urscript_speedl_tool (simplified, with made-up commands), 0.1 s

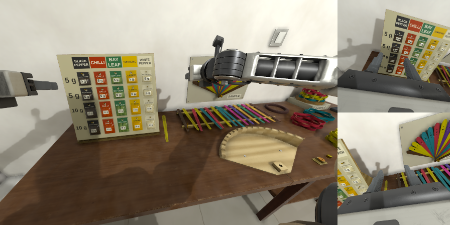R 110 120 479, -15 34 93, 99 0 16, 58. L -359 104 301, -15 34 93, 99 0 16, 58. Base. Camera 421, 0 53 85, 100 0 0

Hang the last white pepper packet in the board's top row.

halt
